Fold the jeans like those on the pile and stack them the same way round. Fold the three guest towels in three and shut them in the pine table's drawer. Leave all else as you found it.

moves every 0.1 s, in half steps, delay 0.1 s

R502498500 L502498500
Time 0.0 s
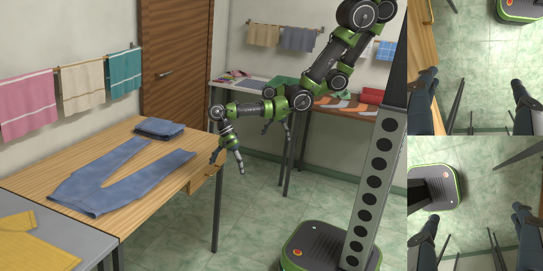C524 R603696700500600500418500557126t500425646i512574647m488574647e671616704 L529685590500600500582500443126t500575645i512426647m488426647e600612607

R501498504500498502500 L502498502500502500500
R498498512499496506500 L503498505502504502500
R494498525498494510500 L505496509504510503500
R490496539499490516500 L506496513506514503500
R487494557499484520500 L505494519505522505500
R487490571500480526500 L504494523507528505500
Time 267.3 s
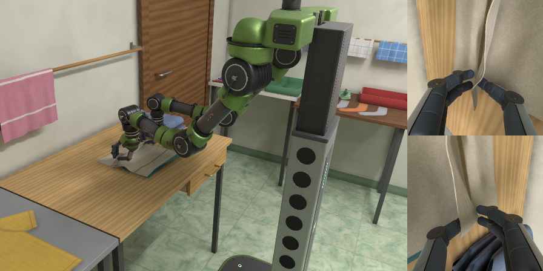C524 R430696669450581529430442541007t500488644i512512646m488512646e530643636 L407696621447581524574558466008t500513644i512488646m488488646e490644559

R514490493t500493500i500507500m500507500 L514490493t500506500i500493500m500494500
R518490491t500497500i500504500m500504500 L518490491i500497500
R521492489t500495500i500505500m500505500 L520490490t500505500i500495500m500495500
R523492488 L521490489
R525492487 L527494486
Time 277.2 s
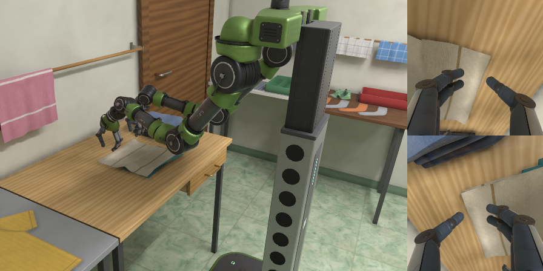C524 R416686673489599505577512438040t500471646i512528647m488528647e520643639 L395686629489599506404488527040t500529646i512472647m488473647e483644564

hold
hold
hold
hold
R492512506498500496500t500499500i500501500m500501500 L489512506498500496500t500501500i500499500m500498500
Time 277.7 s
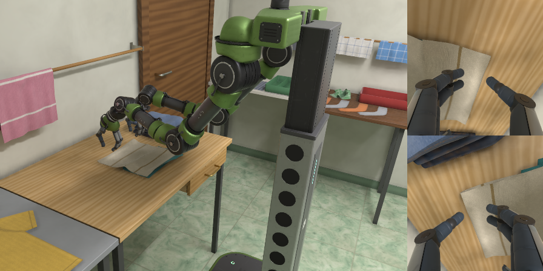C524 R417686673489599505577512438040t500471646i512528647m488528647e520643639 L395686629489599506405488527040t500529646i512472647m488473647e483644564

R486526512495500491500 L479526511495500491500
R480544517494500488500 L472544515494500488500m500499500
R478556518492500484500 L472556515492500484500
R482560514492500484500 L479560511492500484500
R489554508493500486500 L487554505493500486500
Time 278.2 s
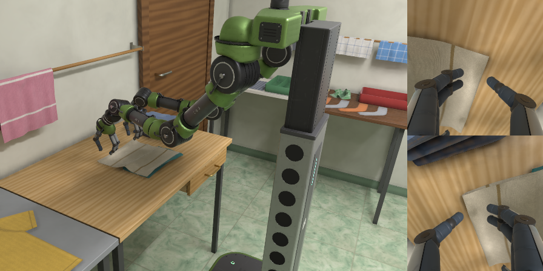C524 R413693675496600502578504437042t500470646i512529647m488529647e514638641 L391693631496600502404496527042t500530646i512471647m488471647e477638568

R497538504 L494536501
L500518500
R504506498 L504506498499500498500
hold
hold
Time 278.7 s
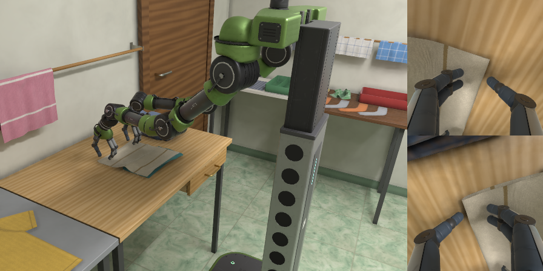C524 R412700676501600499578498437042t500470646i512529647m488529647e508632643 L389700632502600499404502527042t500530646i512471647m488471647e472632572

L502498499
hold
R502500499 L502500499
R504502498 L504502498
R504504498 L504506498
R504506498 L502506499
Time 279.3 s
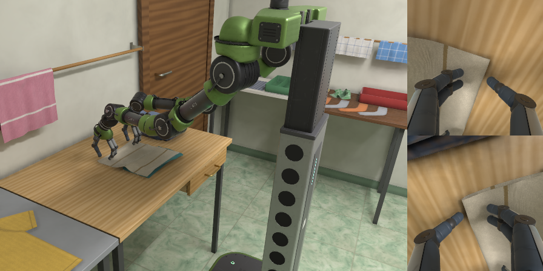C524 R412700676501600499578498437042t500470646i512529647m488529647e508631643 L389700632502600499404502527042t500530646i512471647m488471647e471632572

R502506499 L502508499
R502506499 L502506499
R502506499 L504508498
R504506500t500503500i500497500m500497500 L504506498t500499500m500501500
R505506497t500507498i500495499m500495499 L505506497t500494498i500505499m500505499
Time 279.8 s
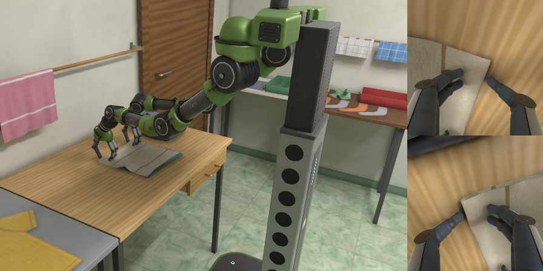C524 R412702676501600499578498437042t500470646i512529647m488529647e508631643 L389702632502600499404502527042t500530646i512471647m488471647e471631572

R507506496t500504500i500497500m500497500 L507508496t500487497i500510498m500510498
R509506495t500505499i500496499m500496499 L509508495t500479493i500516496m500517496
R509506495t500514496i500489497m500489497 L509506495t500479492i500517495m500518495
R509506495t500524490i500481494m500481494 L509504495t500504502i500498501m500498501
R509504495t500525488i500479493m500479493 L510502497t500499502i500502501m500503501
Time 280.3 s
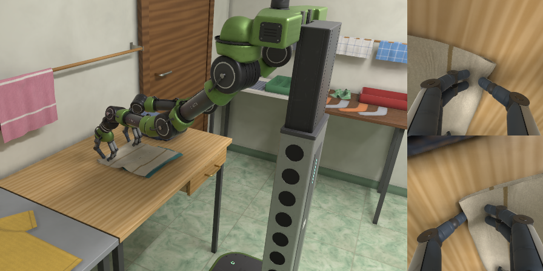C524 R413702675501600499578498437027t500479644i512523645m488523645e508632643 L390703631502600499404502527009t500511640i512485643m488485644e472632572

R509502495t500518492i500483495m500483495 L512502496t500491497i500508498m500508498
R510500493t500511496i500488497m500488497 L513506495t500481491i500514495m500514495
R510502493i500488497 L512506496t500482491i500514495m500514495
R510504493t500513495i500487496m500488496 L509504495t500489495i500510497m500511497
Rt500514494i500487495m500487495 L509502495i500509498
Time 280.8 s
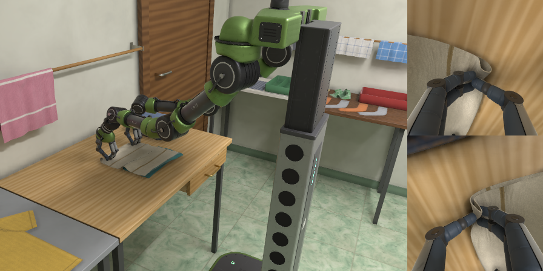C524 R414703675501600499578498437000t500494639i512510643m488509643e510634642 L392703631502600499404502528000t500502637i512494641m488494641e473634571

R511506494t500515493i500486495m500486495 L509504495t500491497i500509498m500509497
R511508494t500516492i500486494m500485494 L511506494t500489495i500510496m500510496
R511508492 L511506494
Ri500485493 Lt500488494i500510496m500510496
R509506495m500485493 L507506496t500488494m500510496
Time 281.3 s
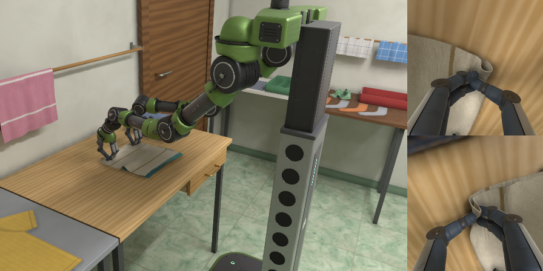C524 R415703674501600499578499437000t500494640i512509644m488509644e511635642 L393703631501600499404502528000t500500638i512497641m488497642e475635570

R507506496
Lt500487493i500510495m500511495
hold
Li500511495
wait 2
R506500499 L507500496500500500500t500487493
R508492498502500499500 L507492496501500502500
R510484497503500501500 L509484495m500511495
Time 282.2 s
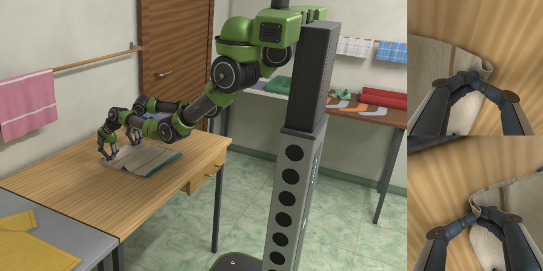C524 R415703673501600499578499437000t500494640i512509644m488509644e512636642 L393703630501600499404502528000t500500639i512498642m488498642e475636570

R510476497 L509474495502500504500t500487492i500512494m500512494
R510468497502500504500t500515492i500485493m500487494 L509466495t500486492i500513494m500513494
R509466495502500504500t500515492 L509464495503500505500
R507472496502500504500 L506470495t500507507i500498504m500498504
Lt500507506m500499503
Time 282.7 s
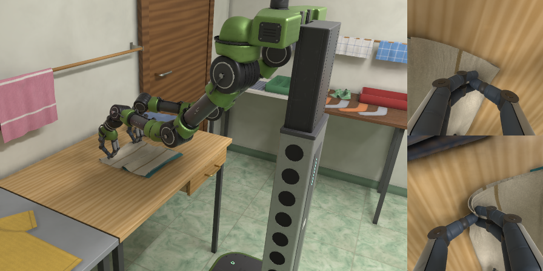C524 R417699673500600500578500437000t500496640i512508644m488506643e515638641 L395699630500600500404499528000t500499639i512497643m488497643e478639568

Lt500506503i500498501m500498501
Rt500515492i500485493m500487494 Lt500491495i500510495m500510495
L502498499
Lt500496499i500505498m500505498
Rt500516491i500484493m500486494 Lt500501501i500501500m500501500
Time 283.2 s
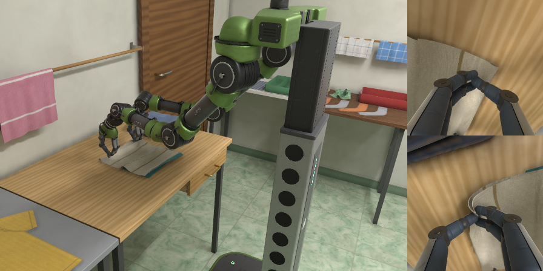C524 R417697673499600501578501437000t500496640i512508644m488506643e516639640 L395697630498600501404498528000t500502643i512497645m488497645e479640567

L500496500t500510502i500492501m500492501
Rm500486493 L498496501t500521503i500479502m500479502
Rt500517491m500486493 L496494502499500498500t500526502i500473501m500474501
Ri500484492 L494494501t500522501m500478500
L492492502498500496500
Rt500517490i500483492 L490492503498500496500
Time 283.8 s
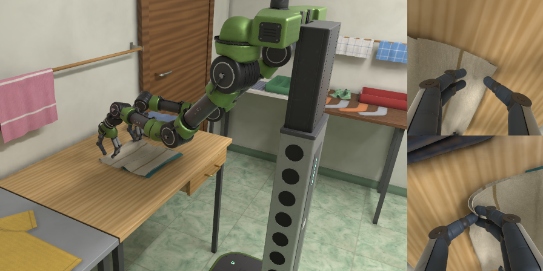C524 R417697673499600501578501437000t500496641i512508645m488505644e516639640 L394696630499600501404499528036t500527646i512473647m488473647e478639568

Rm500485493 L490494503497500495500m500498500
L492496502497500495500
L492496502497500495500
L496498500497500495500
Rm500485492 L496500500497500495500
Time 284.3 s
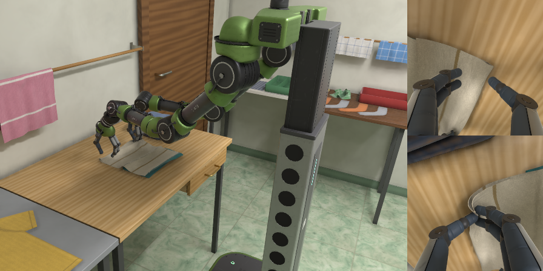C524 R417697673499600501578501437000t500496641i512508645m488505644e516639640 L392696631502600499404503528047t500533646i512468647m488468647e474635570

L497502499497500495500
L497504499497500495500
L497502499497500495500
L499502498
L501504497498500496500
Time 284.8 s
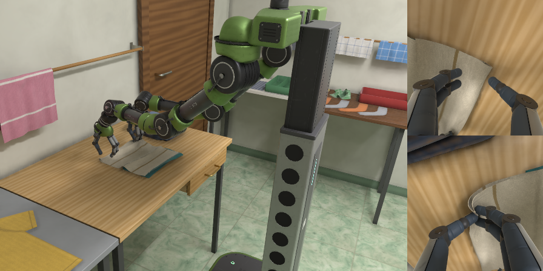C524 R417697673499600501578501437000t500496641i512508645m488505644e516639640 L391696631506600497404507527047t500533646i512468647m488468647e471631572

L502508499
L502512499
L502516499
L504516498
hold
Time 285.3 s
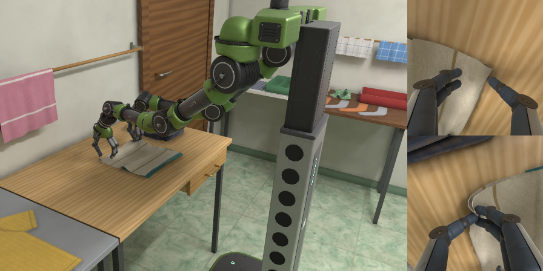C524 R417697673499600501578501437000t500496641i512508645m488505644e516639640 L391698631508600496404509527047t500533646i512468647m488468647e470630573

hold
hold
hold
hold
L502500499
L502504499
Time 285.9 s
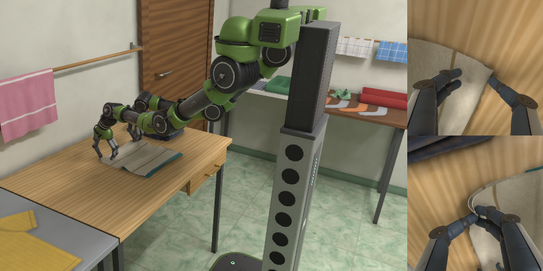C524 R417697673499600501578501437000t500496641i512508645m488505644e516639640 L391700631508600496404509527047t500533646i512468647m488468647e470629573

L502506499
L504506498
L504506498
L504506498
L503506496
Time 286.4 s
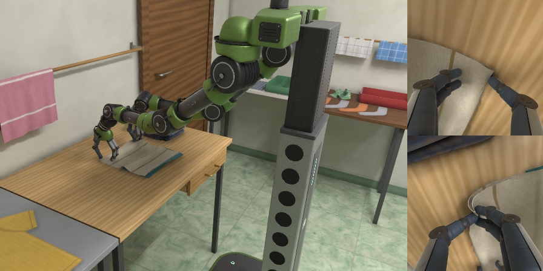C524 R417697673499600501578501437000t500496641i512508645m488505644e516639640 L391702631508600496404509527047t500533646i512468647m488468647e469629573

L503508496t500498500i500502500m500502500
L505506497t500496499i500503499m500503499
L509506495499500498500t500490498i500508498m500507499
L511506494498500496500t500483495i500513497m500513497
L513504495497500495500t500477492i500518495m500518495
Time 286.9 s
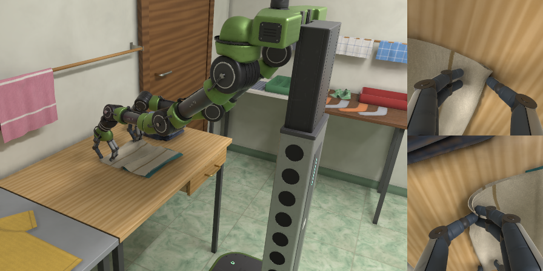C524 R417697673499600501578501437000t500496641i512508645m488505644e516639640 L391702631507600496404508527037t500527644i512473646m488472646e470629573

L512500496t500481493i500516496m500516496
L510498497498500496500t500487496i500513497m500513497
L510500497498500496500t500493499i500508499m500508499
L511504494498500496500t500500503i500502501m500502501
L511506494498500496500t500501503i500501501m500501501
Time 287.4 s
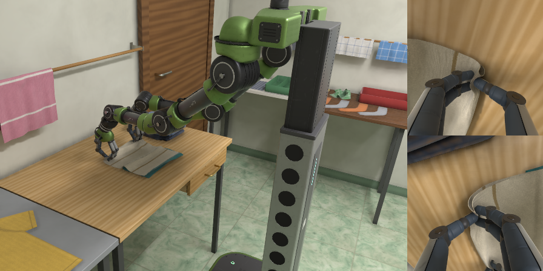C524 R417697673499600501578501437000t500496641i512508645m488505644e516639640 L393703630510599495404512527000t500506639i512490642m488489643e470629574

L511508494498500496500t500502503i500500501m500500501
L511506494498500496500m500500501
L512506494498500496500t500502502i500499502m500500501
L513506495497500495500t500496499i500504499m500505499
L513508495t500491497i500508498m500508498
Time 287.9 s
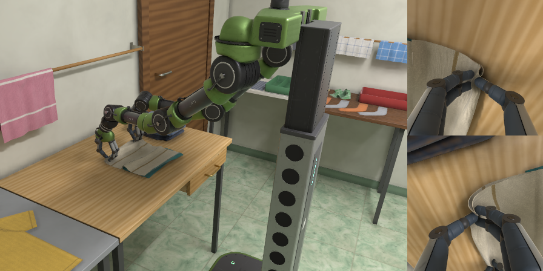C524 R417697673499600501578501437000t500496641i512508645m488505644e516639640 L394703630512599494405513527001t500508641i512490644m488489644e469629574

L513508495497498495500t500484491i500514494m500514494
L513506495t500483491i500515494m500515494
L512506494498500496500t500482490m500515493
L512506494498500496500
Lm500515493
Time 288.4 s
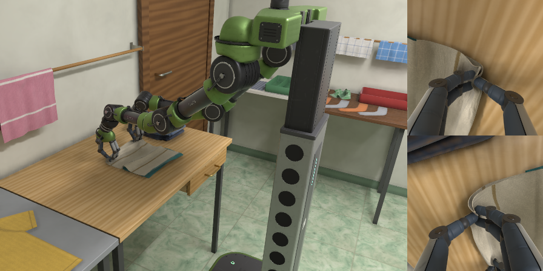C524 R417697673499600501578501437000t500496641i512508645m488505644e516639640 L395703629514599492405516527000t500507641i512492644m488491644e469628574

L509504495
hold
hold
L505506497i500515493
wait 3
R502494499 L504500495
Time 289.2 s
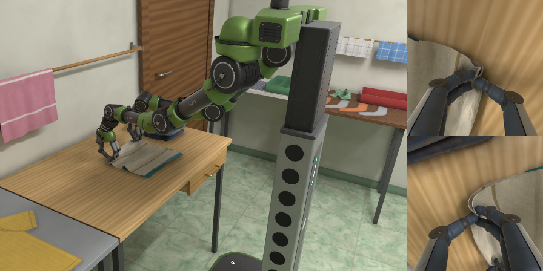C524 R417697673499600501578501437000t500496641i512508645m488505644e516639640 L396703629515598492405517527000t500507641i512493644m488491644e469628574

R502488499 L506494495501500502500
R504478498 L506482495503500505500
R507468496501500502500 L506470495506500508500
R509456495 L510456493508500511500
R515450494502500504500 L511444492509500513500
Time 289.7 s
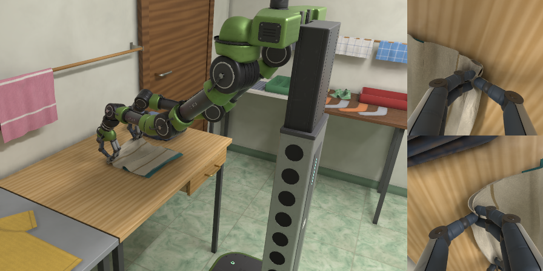C524 R417693673499600501578502437000t500496641i512508645m488505644e516640640 L396700629513599493405514527000t500507641i512493644m488491644e472632572

R520442492503500505500 L517438489509500518500
R526440489504500507500 L522434486510500520500
R533438485506500511500 L531434482511500521500
R542442481506500512500 L538436478511500521500
R548446475507500514500 L545442474511500521500
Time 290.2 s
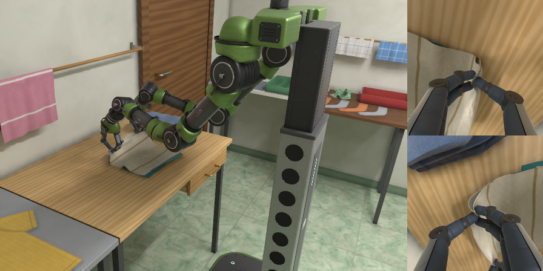C524 R422682671494600504578507438000t500496641i512508645m488505644e521644638 L400688627500600501404500527000t500507641i512493644m488491644e481642566

R553452472508500516500 L551448473512500523500
R558458472509500518500 L555454471512500523500
R561464470509500518500 L559458470512500523500
R565470469510500520500 L561464466512500523500
R567476468510500520500 L564472467510500524500
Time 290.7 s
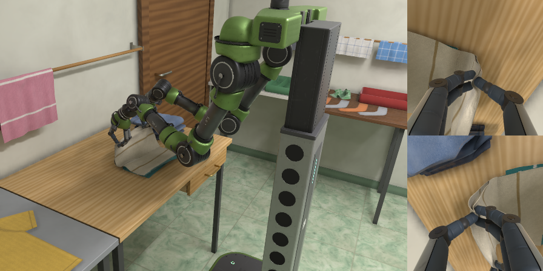C524 R432673666482598510576520438000t500496641i512508645m488505644e533652634 L409679622484598509405482527000t500506641i512493644m488491644e494652556

R570486466510500520500 L564480467509500522500
R570494466509500518500 L564490467511498521500
R570502466509500518500 L561498466510500520500
R568510467508500516500 L561508466509500518500
R567516468508500516500 L559514467508500516500
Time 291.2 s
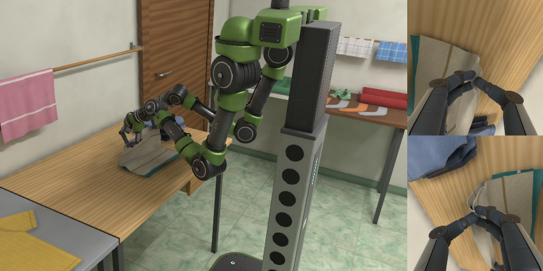C524 R445671659469594516573534440000t500496641i512508645m488505644e552659629 L421676615469594516409466524000t500506641i512493644m488491644e509659544

R565524469507500514500 L559520470507500514500m500516493
R563530469507500514500 L555526471507500514500
R559538471506500512500 L551532473506500512500
R556544473506500511500 L546538476506500511500
R551550476505500509500 L543544478505500509500
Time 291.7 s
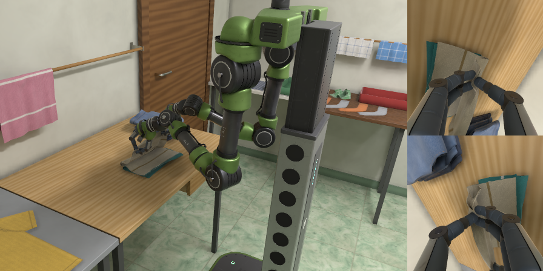C524 R457677653460589521569544442000t500496641i512508645m488505644e571662626 L432681609461590521413456522000t500506641i512493644m488491644e521662531

R545556479505500509500 L537550481504500507500
R540560481504500507500 L533554481504500507500
R535560484504500507500 L527552483504500507500
R528558488 L525548487
R522552491502500504500 L518542491503500505500
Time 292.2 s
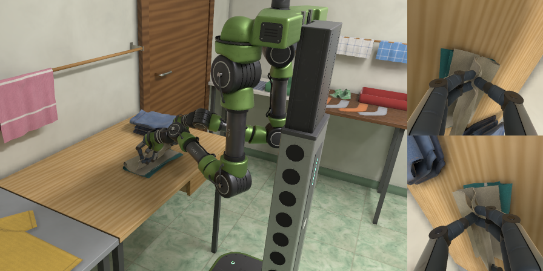C524 R465688649455586523566549443000t500496641i512507645m488505644e586662625 L438690606456587523415451521000t500506641i512493644m488491644e529662522

R517544493 L514536493
R511532494501500502500 L509526495
R507522496501500502500 L507518496
R505512497 L505510497
hold
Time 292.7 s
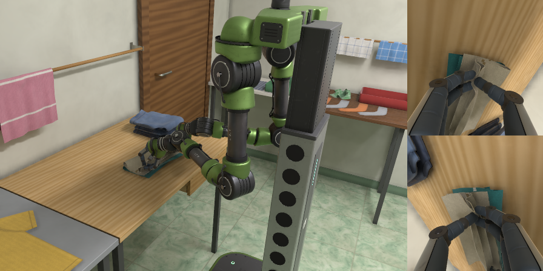C524 R467696648454586524565551444000t500496641i512507645m488505644e591661626 L440697605454586524416450521000t500506641i512493644m488491644e531662518

hold
hold
R506500499 L506498495501500502500
R508500498 L511498492
R513498495 L519496488
R514498493 L522496486
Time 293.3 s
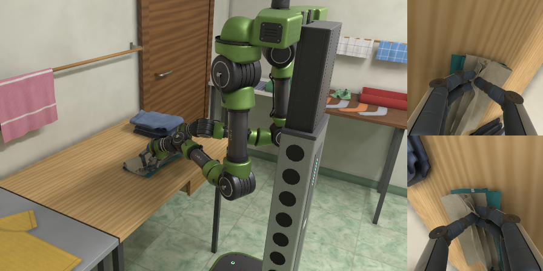C524 R468696648454585524565551444000t500496641i512507645m488505644e592661626 L442697604454585524416449521000t500506641i512493644m488491644e532661517

R516498492 L524496485
R516500492 L526498484
R515500494 L522496486
R513500495 L521496489m500515493
R510498497501500502500t500511494i500488494m500491495 L513496491t500488495i500509496m500511496
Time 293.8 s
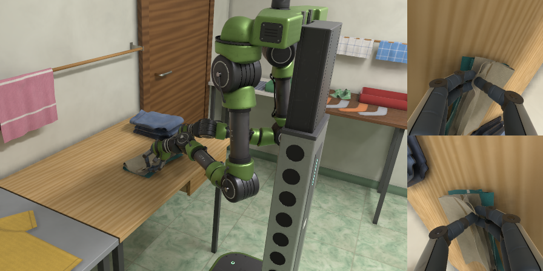C524 R471696647454585524565551444000t500496641i512507645m488505644e594660626 L446696602454585524417449520000t500506641i512493644m488491644e534661513

R508496498t500498501i500499499m500502500 L508496494t500501501i500498501m500500501
R506496499t500487504i500508501m500511502 L506496495t500510504i500491503m500493502
R506496499t500486505i500508502m500510502 L506496495t500513504i500489503m500491502
R508496498t500484504i500512502m500513502 L508496494t500514503i500489502m500489501
R510496497t500493501i500506501m500506501 L508496494t500506501i500495500m500495500
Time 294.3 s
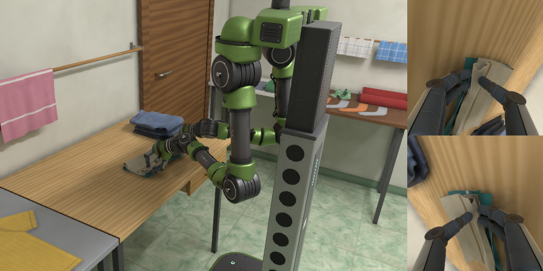C524 R472696647453585524565552444012t500485645i512514646m488514646e596660626 L448696600454585524417449520015t500516645i512485647m488485646e535660511

R513496495t500494500i500507500m500506500 L510496493t500505500i500495500m500495500
R513494495i500504500m500503500 L512496494t500503500i500496500m500496500
R515494494t500495500i500506500m500505500 L514496493t500505500i500495500m500495500
R514494493i500504500 L514496493i500496500
R516496492t500495500i500505500m500505500 L515494490t500505500i500495500m500495500
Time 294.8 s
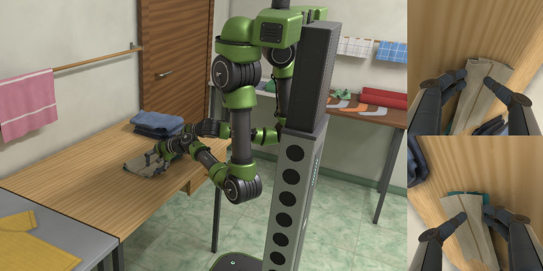C524 R474695646453585524565552444029t500476646i512523647m488522647e598660626 L450695599454585524417449520030t500524646i512477647m488477646e536660509

R519496493m500504500 L517494489501500502500
R519488493t500494500i500506500m500506500 L517486489t500506500i500494500m500494500
R519476493m500505500 L518478491t500504500
R516462492 L516462492
R512450494 L512450494
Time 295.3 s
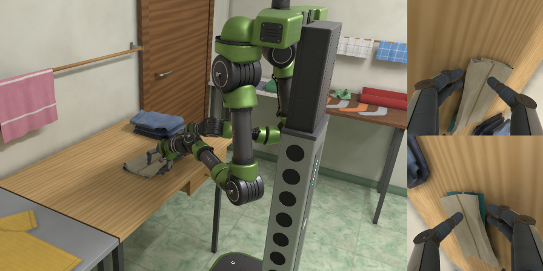C524 R478693644453585524565552444043t500469646i512530647m488529647e601659627 L453693597453585524417448520044t500531646i512470647m488470646e537659506

R507440496 L507440496
R504436498 L504436498
R496438502 L496438502
R493444504 L493444504
R493462504 L493462504
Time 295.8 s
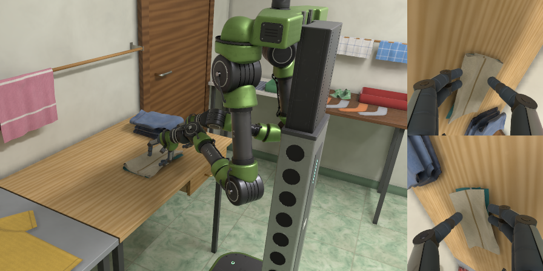C524 R479681644453585524565552444045t500468646i512531647m488530647e601659628 L453681597453585524417448520045t500531646i512469647m488469646e537659506

R496478502 L496478502
hold
hold
hold
hold
R498498501498500501500 L498498501502500499500
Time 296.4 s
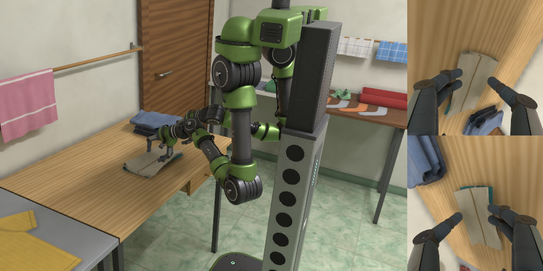C524 R478678644453585524565552444045t500468646i512531647m488530647e599659627 L453678597453585524417448520045t500531646i512469647m488469646e536659508

R496498502496502505500 L496498502506498499500
R493496504493504508500 L492498502510496497500
R490496507489506510500 L488498504512494498500
R487494509487506514500 L484496504517492498500
R484494513485508515500 L480494506521492498500
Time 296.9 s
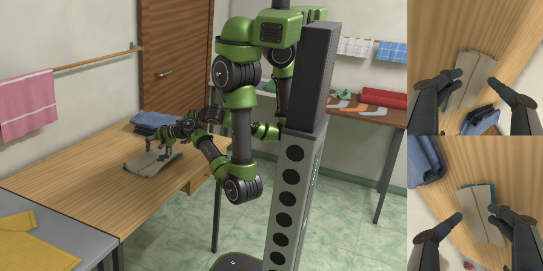C524 R476677645450584522562552441045t500468646i512531647m488530647e599659627 L451677598454584528416448516045t500531646i512469647m488469646e536660509

R481492515482510518500 L477494508528490497500
R475490517480512522500t500496500i500504500m500504500 L472492510531488495500t500504500i500496500m500496500
R472486519475514526500t500489500i500510500m500511500 L468488512536488495500t500511500i500490500m500490500
R469484523472514528500t500490500i500510500m500510500 L464486512537486494500i500490500m500490500
R467480524471514531500 L462484513542486494500
